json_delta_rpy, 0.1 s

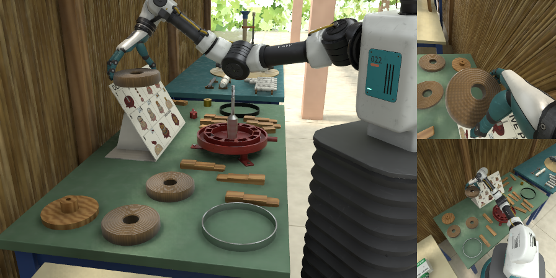R 488 -591 311, -3 17 -99, 99 12 -1, 96, tips 15 -24 117, 22 122 114, 3 115 121, -12 113 118, -27 107 100. Base. Camera 811 589 560, -41 -84 -36, -90 44 0

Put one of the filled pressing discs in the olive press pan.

{"arm": {"position": {"x": -3.5, "y": -1.4, "z": 0.5}, "rotation": {"roll": -0.1, "pitch": 0.0, "yaw": 2.4}}}
